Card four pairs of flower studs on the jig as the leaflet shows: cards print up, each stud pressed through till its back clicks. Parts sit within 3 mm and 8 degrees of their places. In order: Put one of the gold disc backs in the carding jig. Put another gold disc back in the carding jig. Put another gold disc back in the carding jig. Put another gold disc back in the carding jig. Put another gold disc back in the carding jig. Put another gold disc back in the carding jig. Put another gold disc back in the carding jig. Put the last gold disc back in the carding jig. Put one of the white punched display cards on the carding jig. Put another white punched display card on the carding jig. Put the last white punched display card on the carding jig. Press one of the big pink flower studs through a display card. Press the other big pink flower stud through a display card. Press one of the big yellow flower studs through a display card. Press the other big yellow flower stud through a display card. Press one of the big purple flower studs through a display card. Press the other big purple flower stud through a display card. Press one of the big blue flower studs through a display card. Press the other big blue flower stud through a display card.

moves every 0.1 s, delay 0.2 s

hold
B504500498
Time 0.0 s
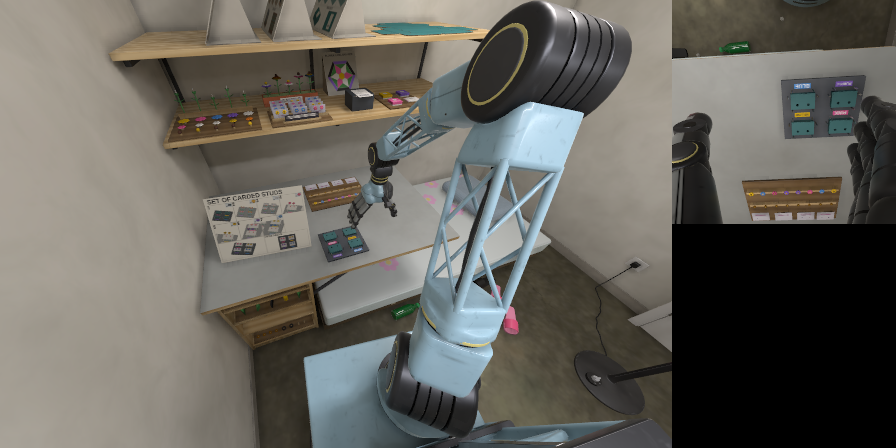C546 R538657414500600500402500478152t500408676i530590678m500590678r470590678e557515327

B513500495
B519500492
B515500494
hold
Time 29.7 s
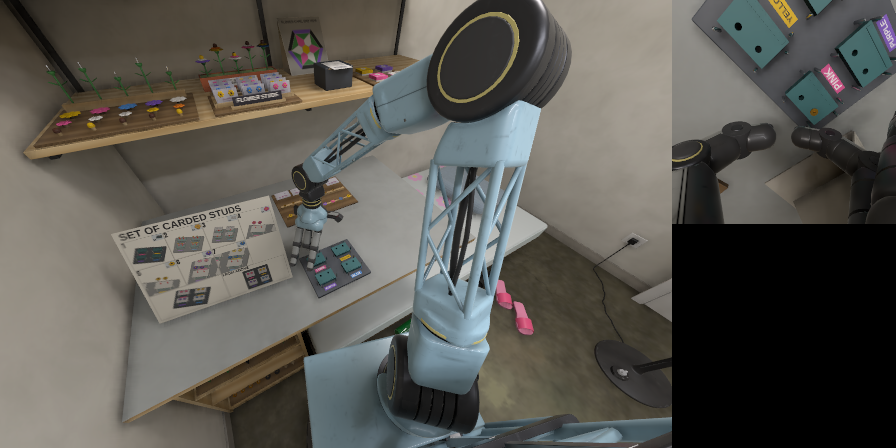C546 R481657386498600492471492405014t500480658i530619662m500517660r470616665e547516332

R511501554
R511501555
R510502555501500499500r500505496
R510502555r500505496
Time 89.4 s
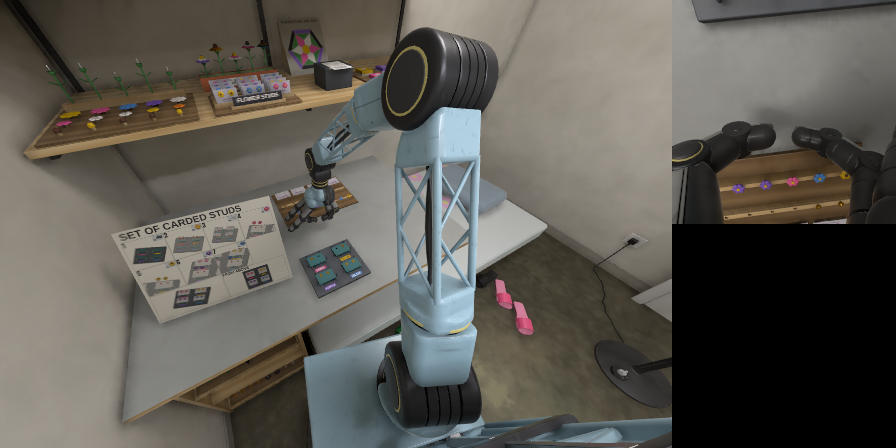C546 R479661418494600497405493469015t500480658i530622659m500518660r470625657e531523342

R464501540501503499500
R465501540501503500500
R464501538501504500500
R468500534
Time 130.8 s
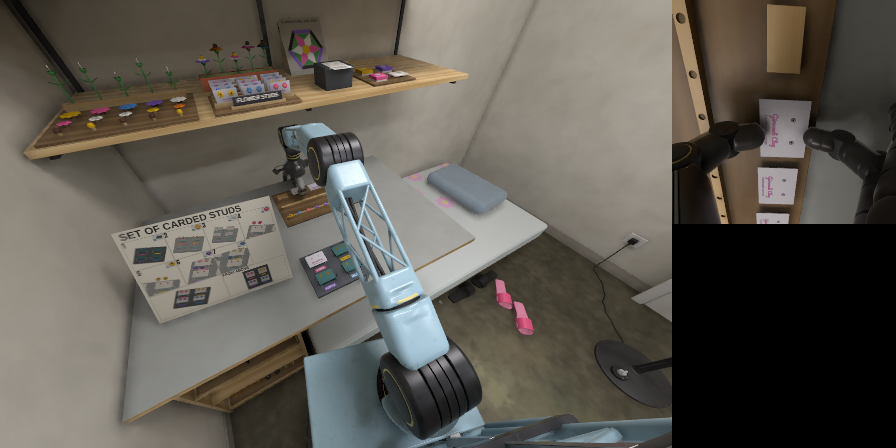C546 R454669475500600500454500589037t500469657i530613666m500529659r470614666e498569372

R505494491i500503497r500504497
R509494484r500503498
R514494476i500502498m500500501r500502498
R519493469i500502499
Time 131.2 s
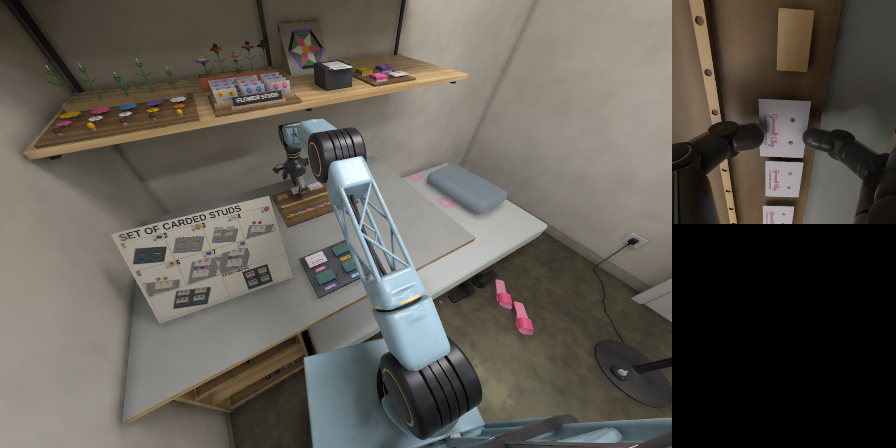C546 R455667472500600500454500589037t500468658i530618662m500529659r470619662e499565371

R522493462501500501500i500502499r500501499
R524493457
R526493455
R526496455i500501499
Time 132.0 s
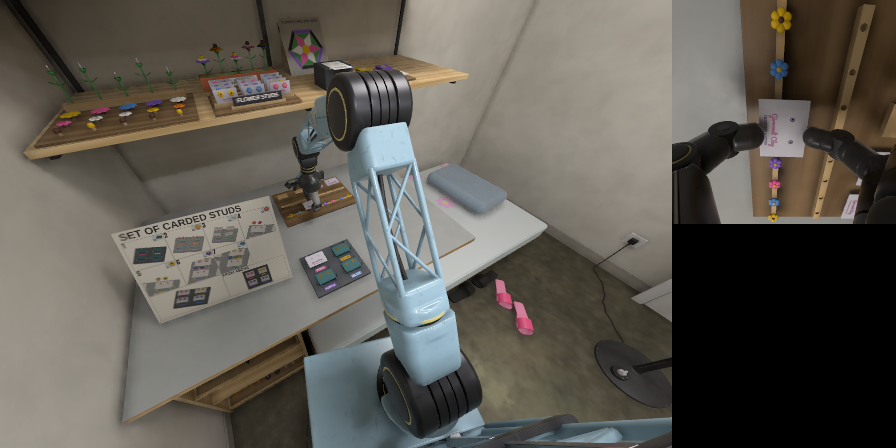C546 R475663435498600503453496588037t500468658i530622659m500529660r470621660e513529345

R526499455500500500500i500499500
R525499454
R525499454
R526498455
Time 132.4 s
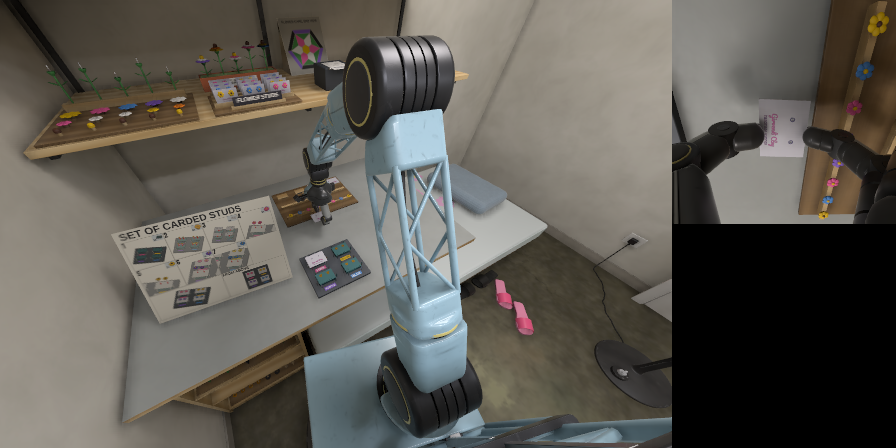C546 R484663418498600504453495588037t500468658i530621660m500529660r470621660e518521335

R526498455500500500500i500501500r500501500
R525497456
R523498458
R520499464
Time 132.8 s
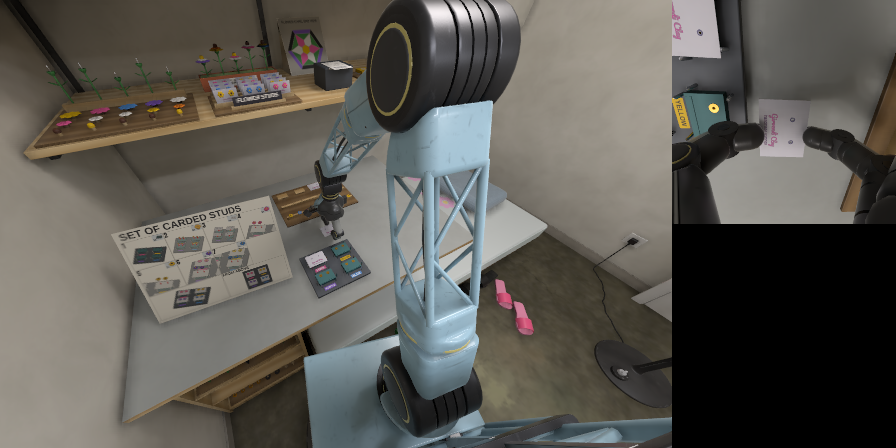C546 R495662398498600505453494588037t500468658i530622659m500529660r470622659e525512321

R516501471500500500500
R511504480
R507507488
R503508495
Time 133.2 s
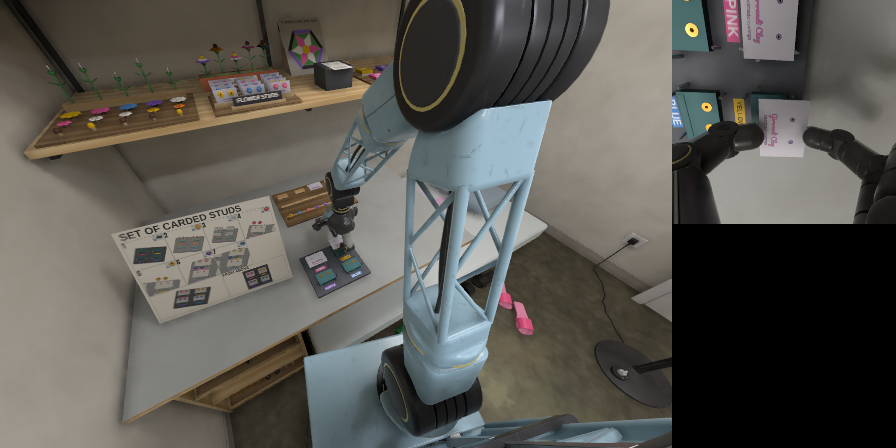C546 R503662383497600506453494588037t500468658i530622659m500529660r470622659e530506308

R501507498
hold
hold
hold
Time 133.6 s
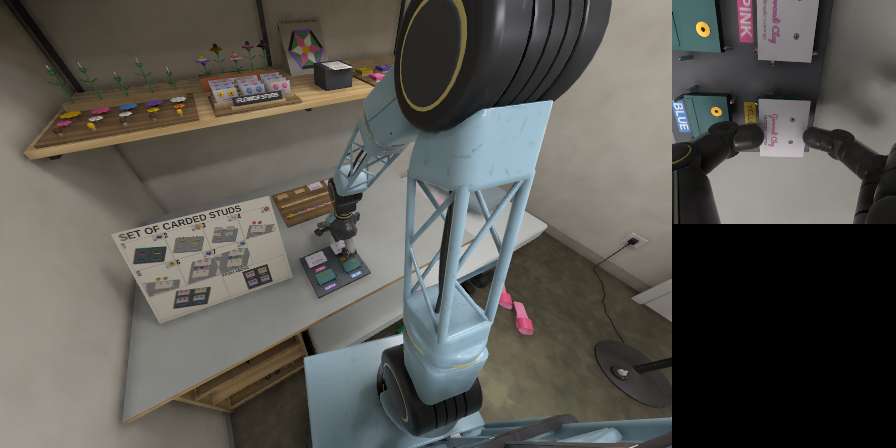C546 R504665381498600505453494588037t500468658i530622659m500529660r470622659e530506309

R500501500
R500503500501500500500
R501504499
R501503499501500501500
R500503500
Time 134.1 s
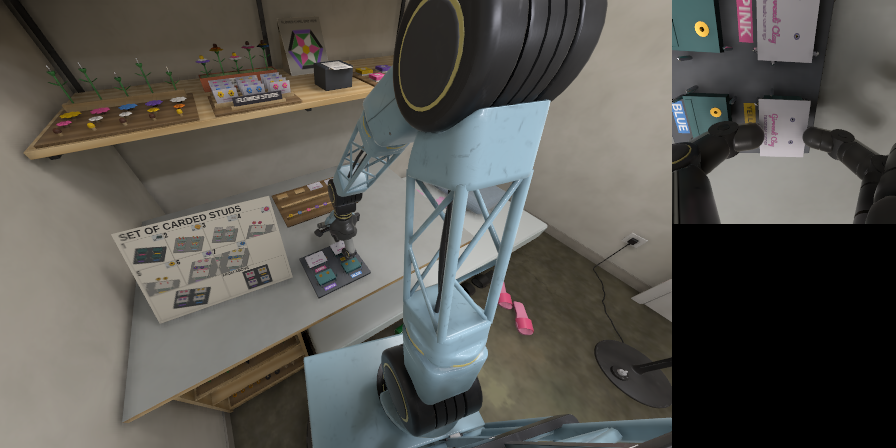C546 R504666381498600506453494588037t500468658i530622659m500529660r470622659e530507309

R500504500
R500504500
R500503500
hold
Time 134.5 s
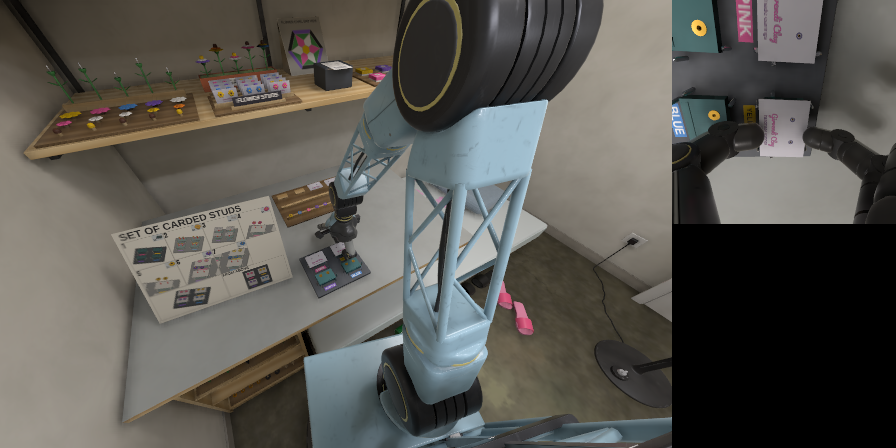C546 R504667381497600506453493588037t500468658i530622659m500529660r470622659e530507310

hold
hold
Ri500500499m500501499
Rt500498500i500501499m500503499r500501499
Rt500496500i500503497m500505500r500502498
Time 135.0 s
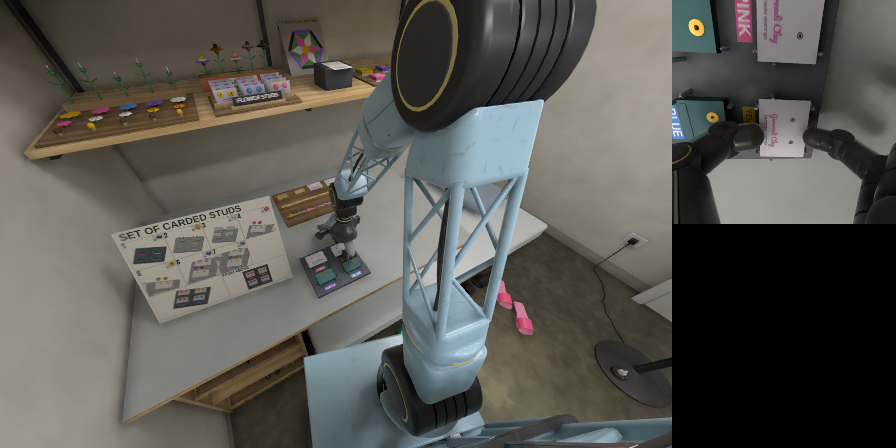C546 R504668381497600506453493588037t500468658i530622659m500529660r470622659e530507311

Rt500495500r500503497
Rr500502498
hold
Rm500501500
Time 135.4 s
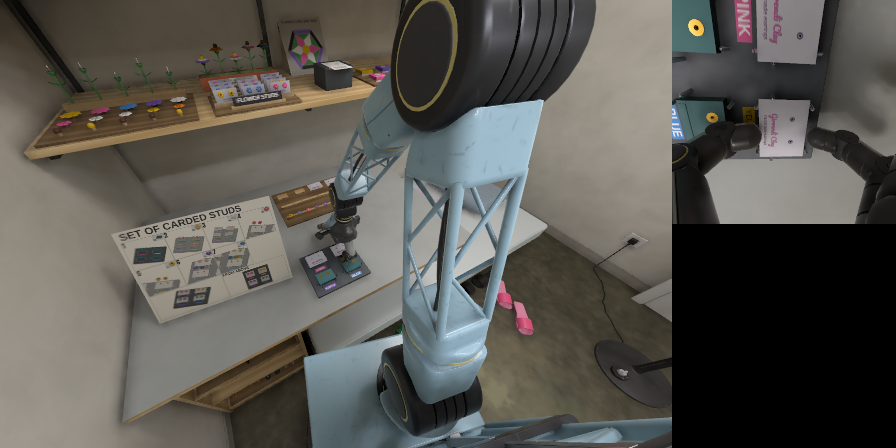C546 R504668381497600506453493588045t500465657i530624657m500533660r470624658e530507311

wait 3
R500494500
R500488501
R498482507
R495481515
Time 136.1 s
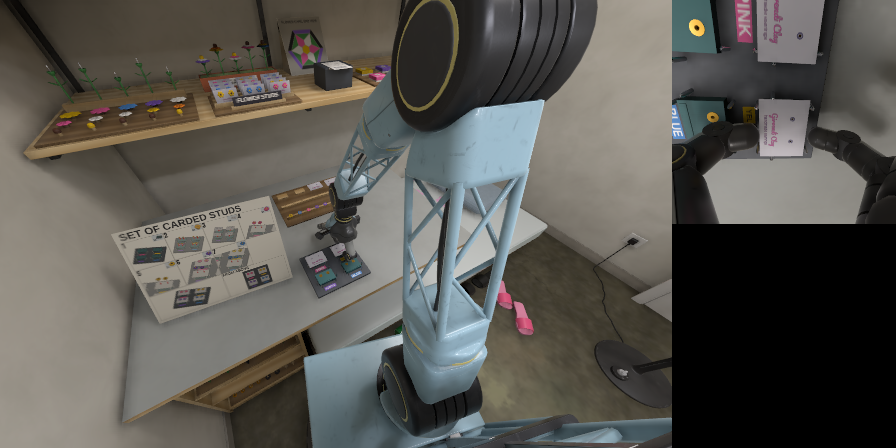C546 R504666381497600507453493588047t500463657i530625657m500534660r470624657e530506309

R491485529499500499500
R488492541
R485498550
R484499551499500500500
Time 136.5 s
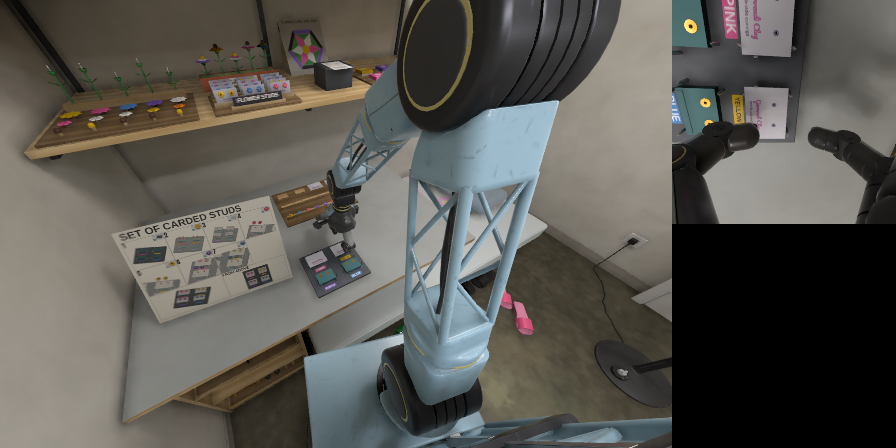C546 R502660388497600506453493588048t500463657i530625657m500534660r470624657e530506310

R484500552
R484502553500500500500
R484502553500500500500
R484503552500500499500
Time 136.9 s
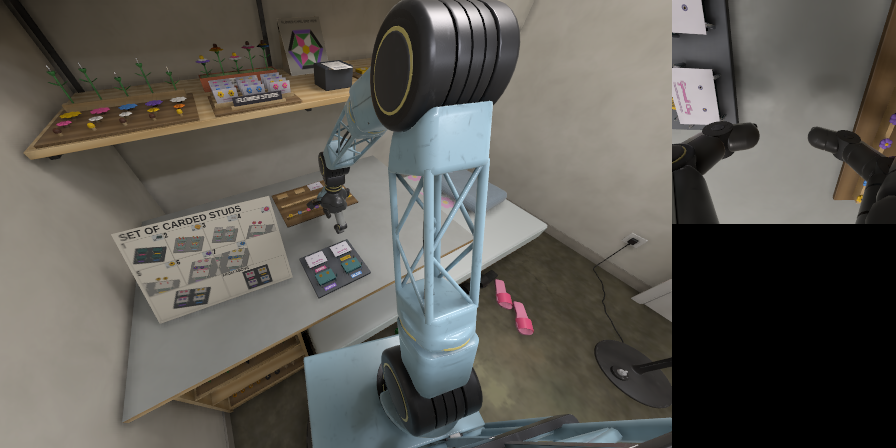C546 R496659409498600504453495588048t500463657i530625657m500534660r470624657e526514325

R484504552500500499500
R484504552500500500500
R484505552
R484505552500500500500
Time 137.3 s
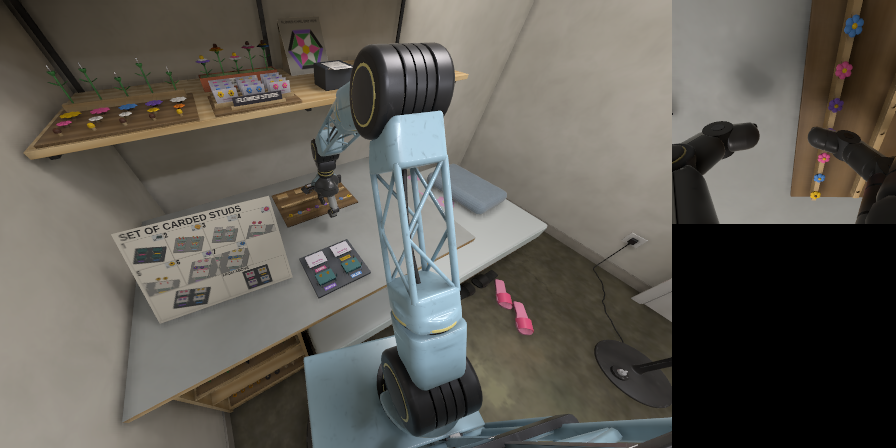C546 R488660435499600502453498588048t500463657i530625657m500534660r470624657e519528345

R483506552
R484507552500500500500
R485507550
R485508548
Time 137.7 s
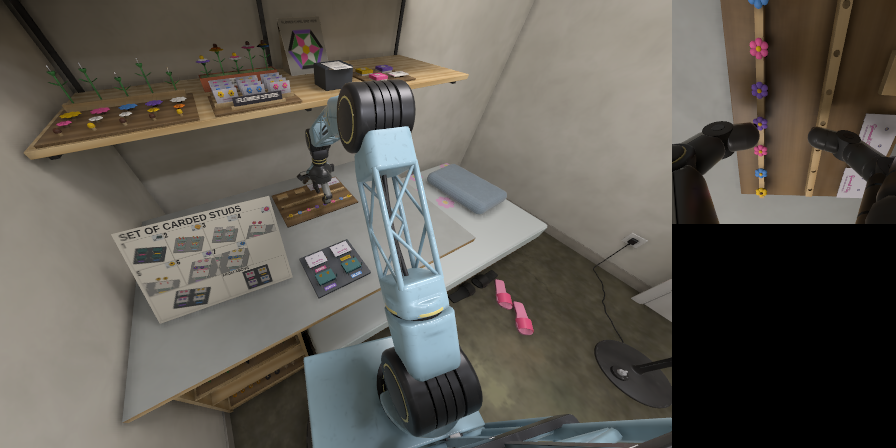C546 R482662455499600501453499588048t500463657i530625657m500534660r470624657e515539357

R486507541501500500500
R489506534500500500500
R492504525
R494504518
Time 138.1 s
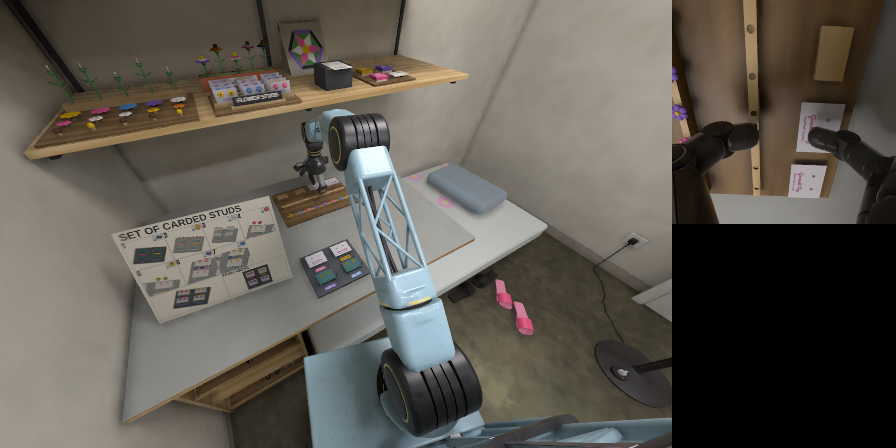C546 R476665475500600500454500589048t500463657i530625657m500534660r470624657e511559371

R496503511
R498503507
hold
hold
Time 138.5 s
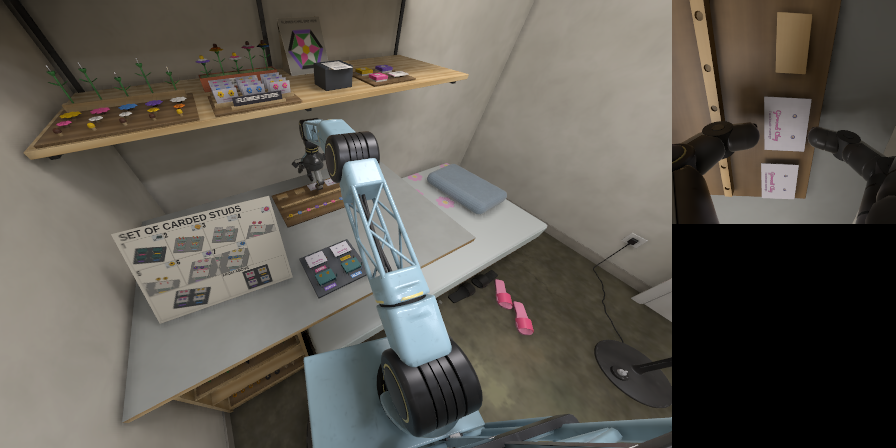C546 R474667484500600499454501589048t500463657i530625657m500534660r470624657e508571377

hold
hold
R500501500
R501503500
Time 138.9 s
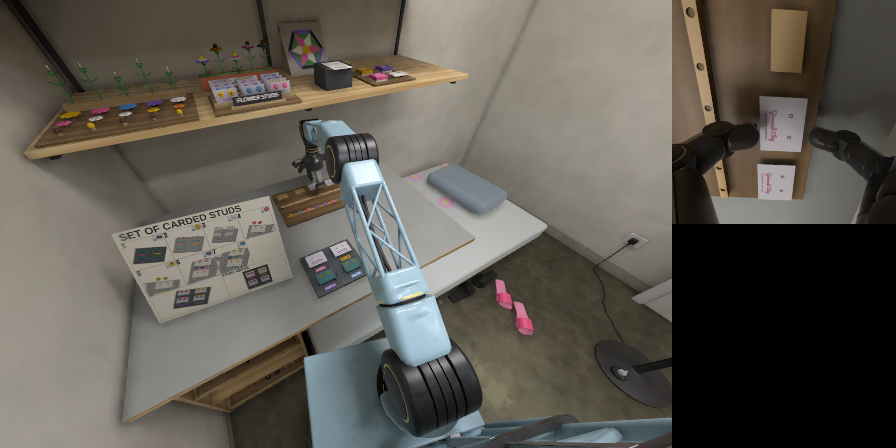C546 R474667484500600500454500589048t500463657i530625657m500534660r470624657e508571377

R501506500
R501508500500500499500
R501506500
R500504500
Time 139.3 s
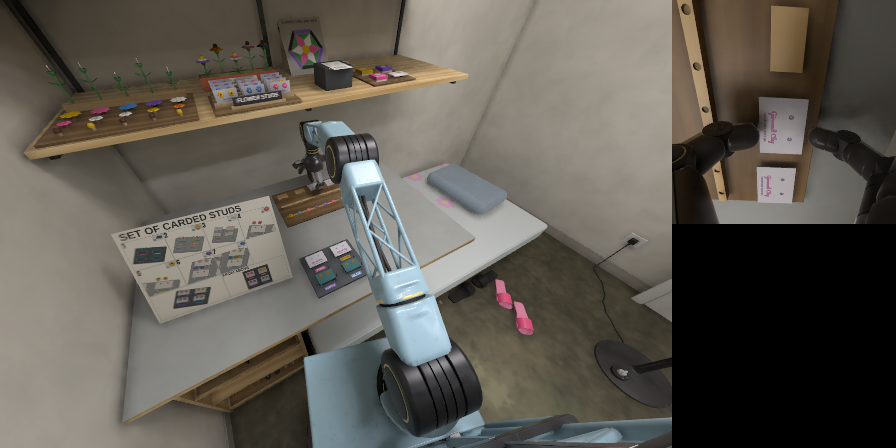C546 R474670484500600500454500589048t500463657i530625657m500534660r470624657e508572378

hold
Rt500503500m500496500
Rt500500501m500498500
Rt500502500i500495504m500496499r500495504
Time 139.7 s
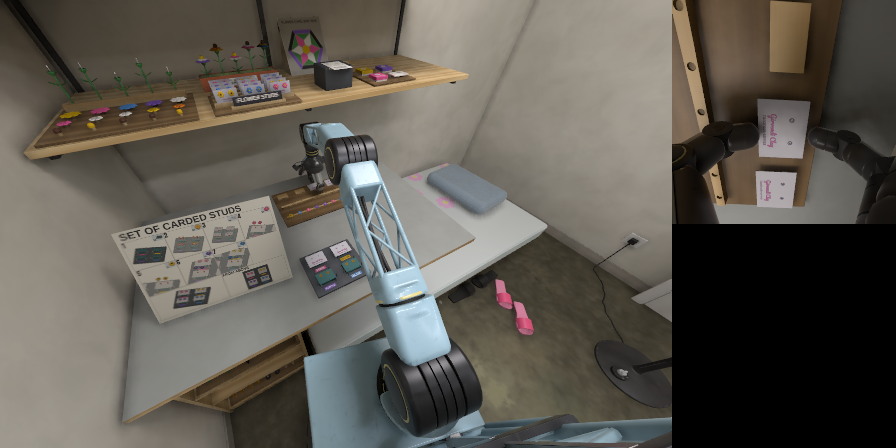C546 R474671484500600500454500589048t500463657i530625657m500534660r470624657e508572378

Ri500501500m500498500r500501500
Rt500499501i500501500m500499500
Rt500501500i500498502m500497499r500498502
Ri500500499m500499500r500501499
Rt500499500
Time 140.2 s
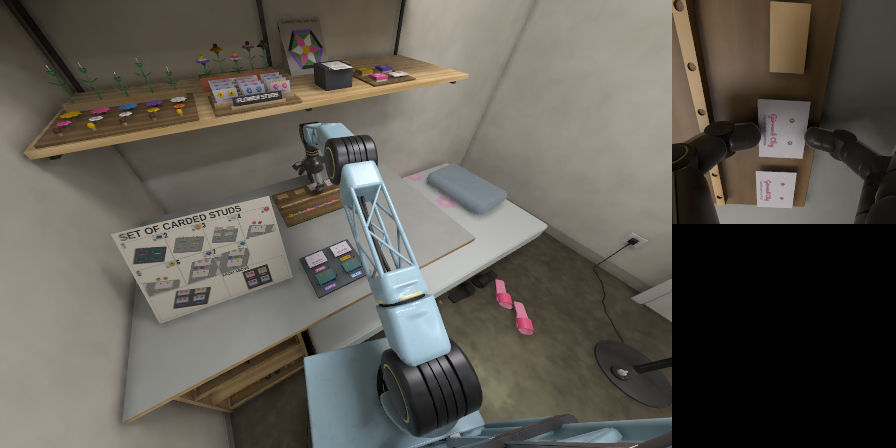C546 R474671484500600500454500589043t500464658i530625656m500531660r470624657e508572378

Rt500501500i500502498m500497500r500498502
Ri500499500r500493506
Rt500501499i500498501m500497499
Ri500498501r500492506
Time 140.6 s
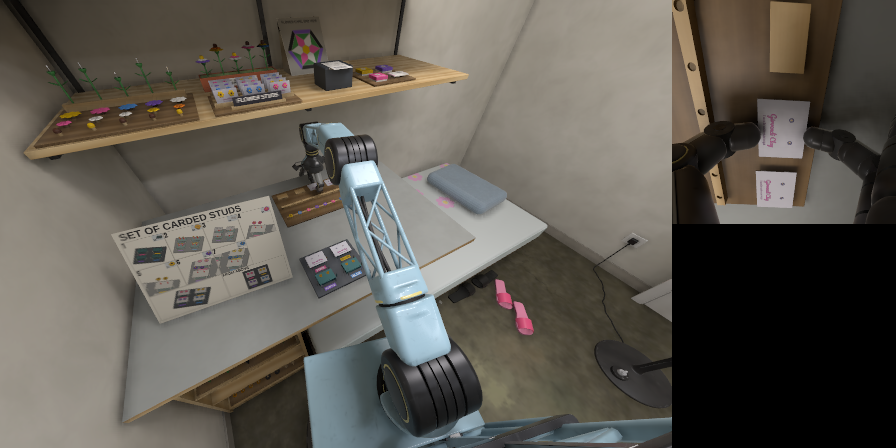C546 R474670484500600500454500589041t500465658i530618663m500529660r470622660e508572378

Rt500502499i500501499r500494504
Rt500503500i500503498m500497500r500494504
Rr500495503
Rt500501500i500506496m500499501r500499501
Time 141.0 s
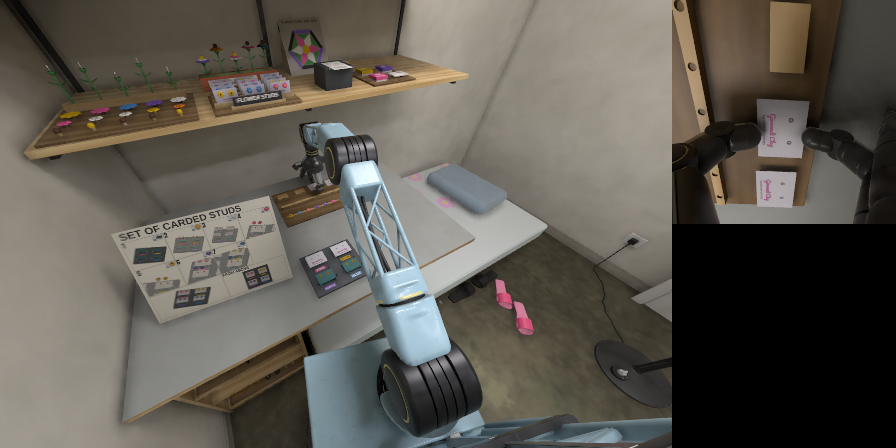C546 R474670484500600500454500589039t500466657i530612668m500528659r470613666e508572378

Ri500505496r500502499
R500500500t500501500i500504496m500501500r500505497
Ri500505496r500505496
R500498500i500505496r500505496
R500497500
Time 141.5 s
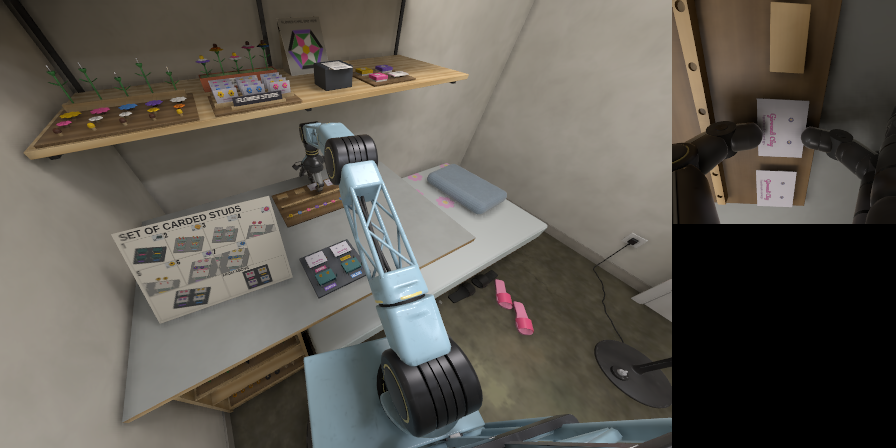C546 R474670484500600500454500589038t500466658i530616665m500527659r470614665e508572378

R500495500i500504496m500498500r500504497
R500493500
R501492497i500502498
R502493492m500502500r500502499
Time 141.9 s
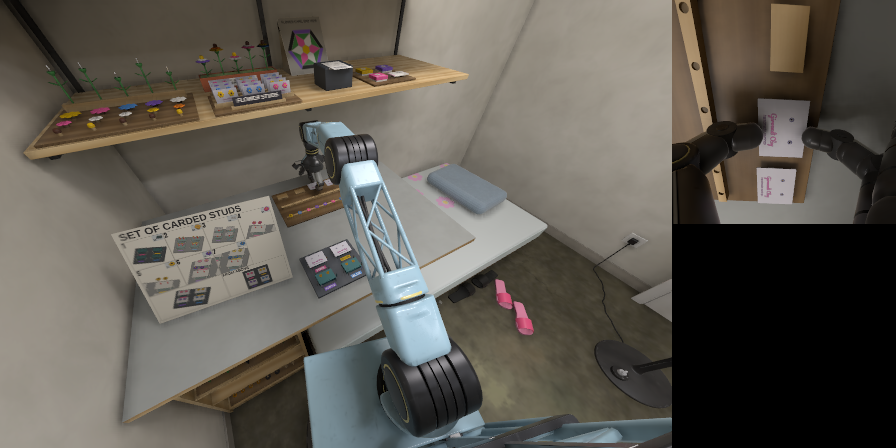C546 R474668484500600500454500589037t500467658i530619662m500527659r470619661e508571377

R503494485
R503495476
R504495467
R506494458500500501500r500501499
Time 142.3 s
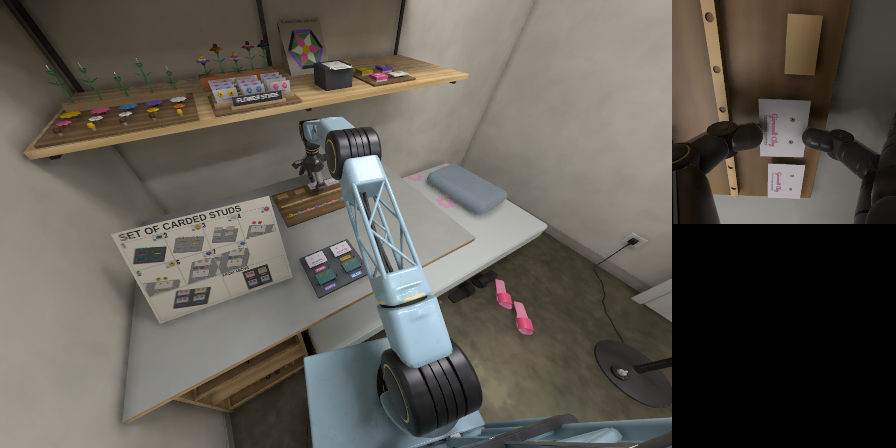C546 R475666478500600500454500589039t500467658i530619662m500529660r470621660e509563373

R508493452501500501500
R508492447
R507493446
R508494446
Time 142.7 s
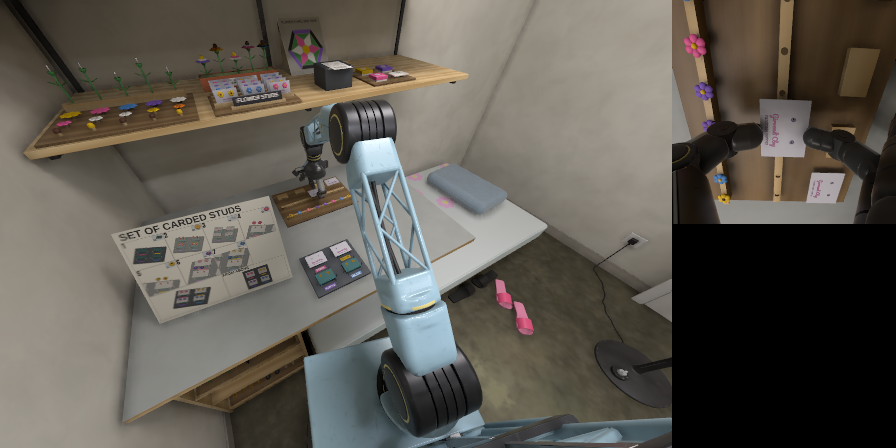C546 R477664461499600502453498588039t500467658i530619662m500529660r470622659e512548364

R508494446i500504496r500499500
R508494445500500500500
R508495446
R508496446
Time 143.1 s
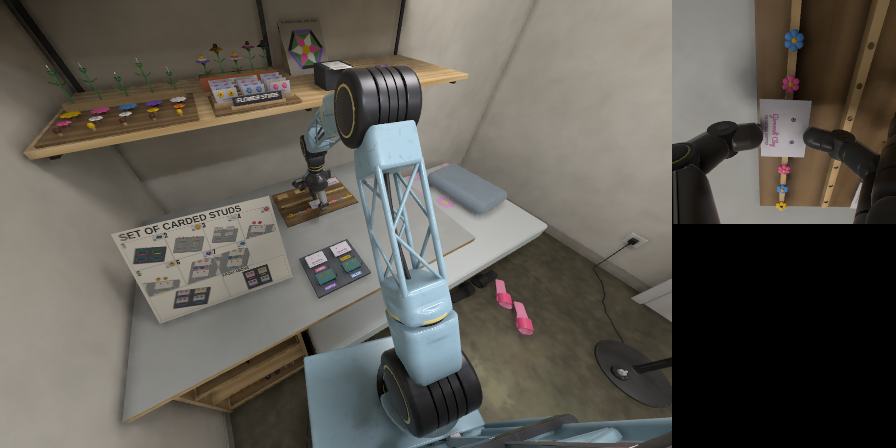C546 R480661435499600503453497588039t500467658i530618663m500529660r470621660e516527344

R507496446499500500500r500501500
R507496446
R507497446
R507498446500500500500
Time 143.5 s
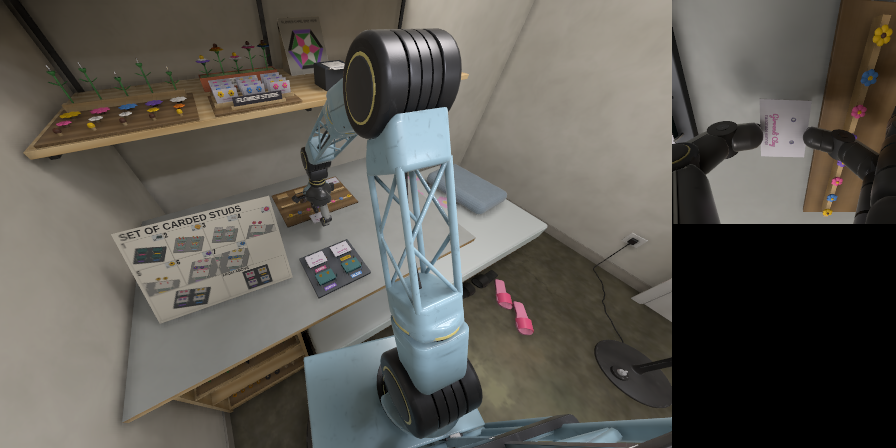C546 R483660414499600503453497588039t500467658i530617663m500529660r470622659e519519332

R507498446
R508498445
R508499446
R507499446499500500500
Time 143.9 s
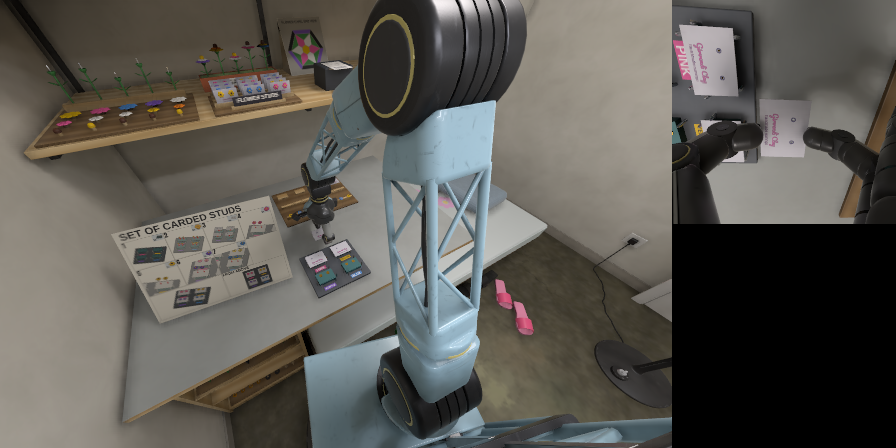C546 R486659391499600505453495588039t500467658i530617663m500529660r470622659e522510316

R507500446
R507501448500500500500
R506502453
R505503461
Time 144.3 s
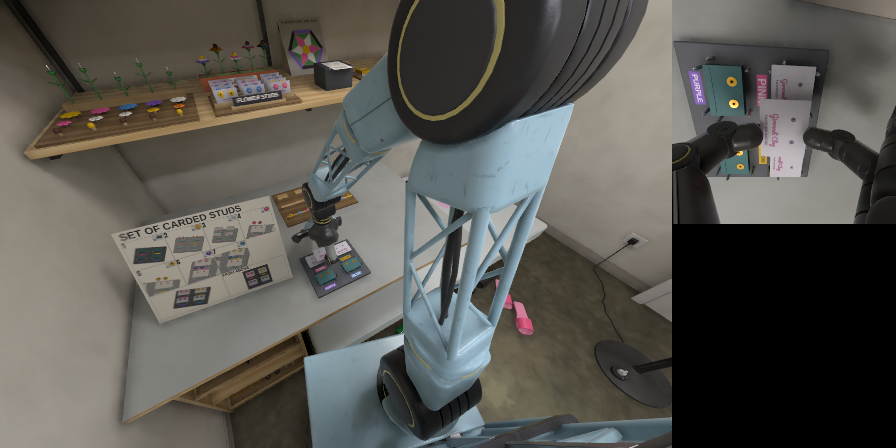C546 R489659365499600505453495588039t500467658i530617663m500529660r470622659e528503296

R504507472
R502511484
R501512493
R501510498
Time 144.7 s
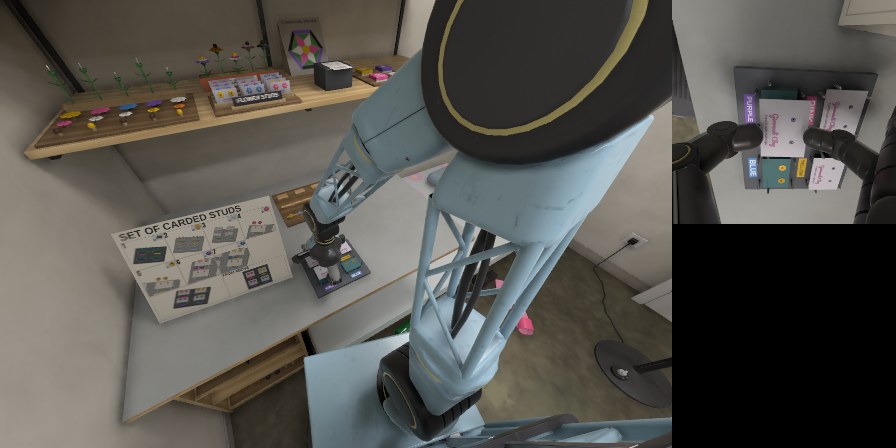C546 R491662352499600505453495588039t500467658i530617663m500529660r470622659e530501290

R501506499
hold
hold
hold
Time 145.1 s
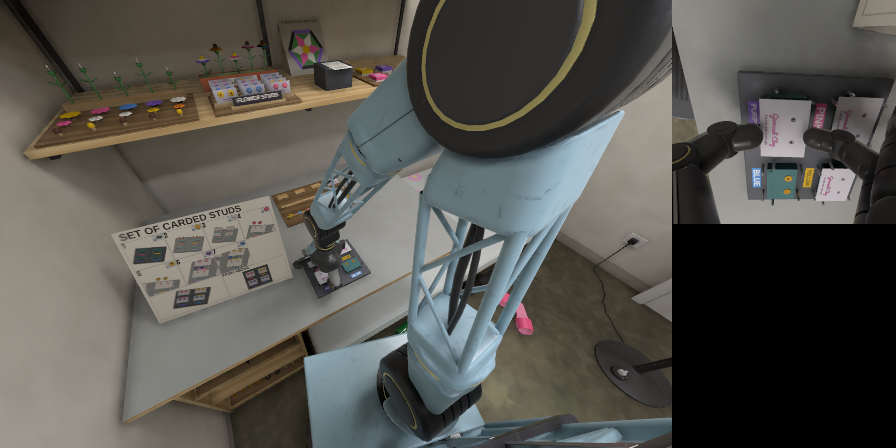C546 R491665351499600504453495588039t500467658i530617663m500529660r470622659e529502292

R499501501500500501500
R499503501501500501500
R499504501501500501500
R499504500
R500504501
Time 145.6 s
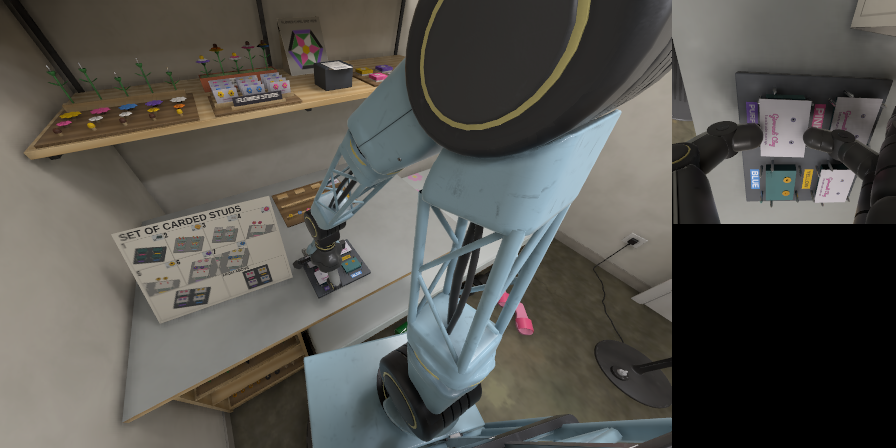C546 R491666351498600505453495588039t500467658i530617663m500529660r470622659e529502292

R500504500
R500503500
R500503500
hold
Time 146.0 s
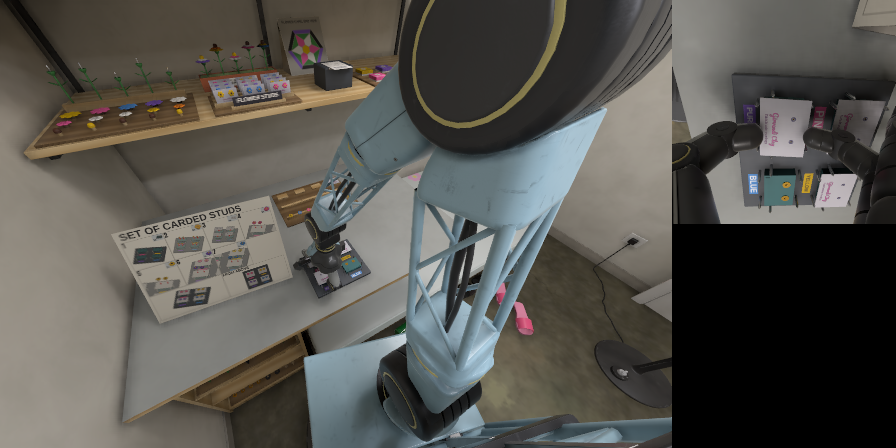C546 R490668352497600505453494588039t500467658i530617663m500529660r470622659e528503294

Ri500507494r500503497
Rm500501501
R500500500t500501501i500507494
hold
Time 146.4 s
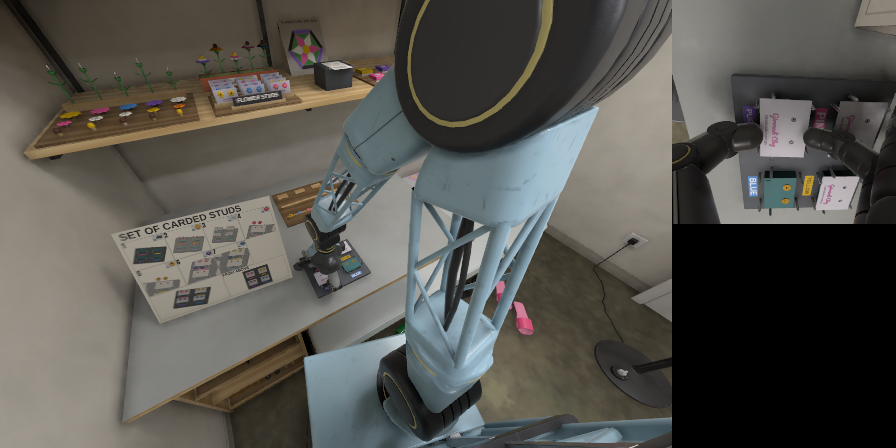C546 R490668352497600505453494588039t500467657i530618663m500530660r470622659e527503295

hold
Rt500498501m500502500
Rt500495501m500504500
Rt500494500
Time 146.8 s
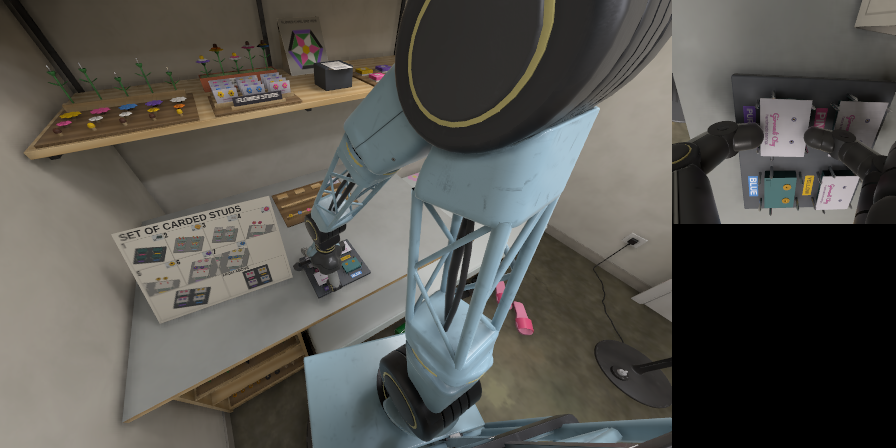C546 R490668352497600505453494588039t500468658i530624657m500530660r470625657e528503295

hold
Rt500498499
hold
Rt500501500
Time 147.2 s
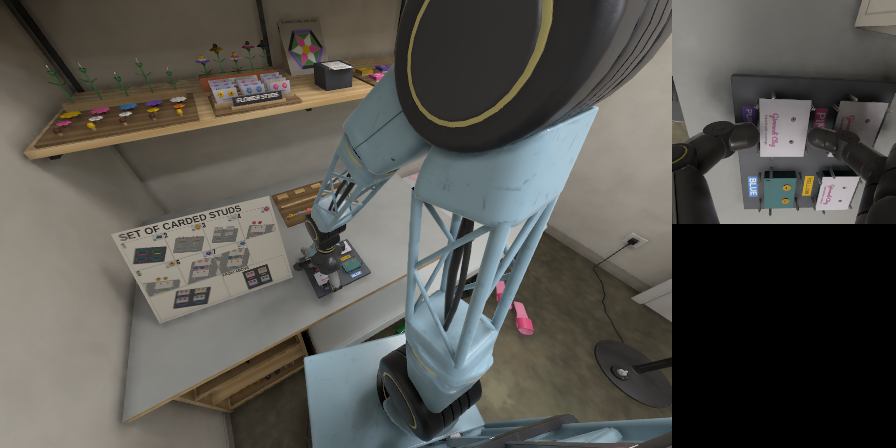C546 R490668352497600505453494588048t500462658i530625657m500534660r470625657e527503295

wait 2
R500494500
R500488501
R501484509
R500485519
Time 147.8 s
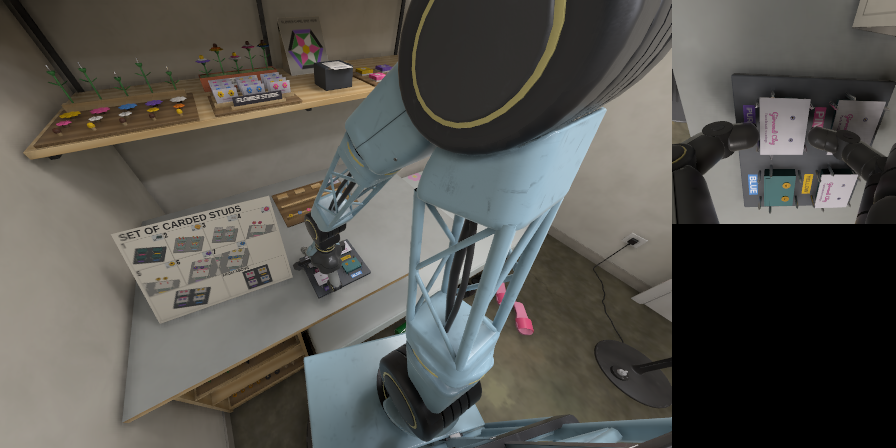C546 R490667352497600505453494588048t500463658i530625657m500534660r470625657e528503294

R501490533
R501496544499500500500
R502500552
R502501554500500499500
